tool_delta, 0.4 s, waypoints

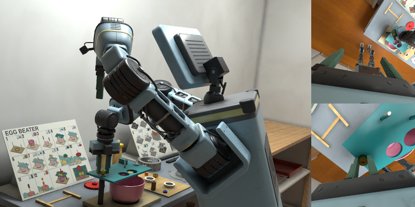R -159 564 1703, 0 100 0, 89 0 46, 24. L -140 213 1436, 0 100 0, 26 0 97, 110. Base. Camera 1544, 1 16 99, 100 -9 0

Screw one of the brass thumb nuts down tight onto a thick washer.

R499501500500500594510 L500500499500500500500 B500500500
